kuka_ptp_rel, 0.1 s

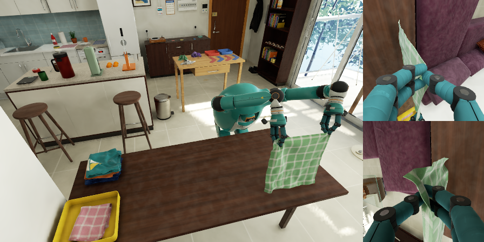R joints 148 57 -80 75 85 -91 -129, 672 -143 316, 56 -6 -83, -83 0 -56, 0, tips 0 -4 146, 12 3 147, -12 6 147. L joints 138 67 -67 77 -79 77 39, 666 135 331, 51 -40 -76, 83 0 55, 0, tips 0 6 145, 12 -3 147, -12 -3 147. Torso joints 313. Base. Camera 1253 -731 959, -81 14 -58, 20 98 -5

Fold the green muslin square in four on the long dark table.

R: PTP_REL {A1 -0.69, A2 0.99, A3 0.38, A4 2.39, A5 0.65, A6 -0.18, A7 1.52}
L: PTP_REL {A1 -0.79, A2 1.30, A3 0.11, A4 2.80, A5 0.41, A6 -0.12, A7 1.87}
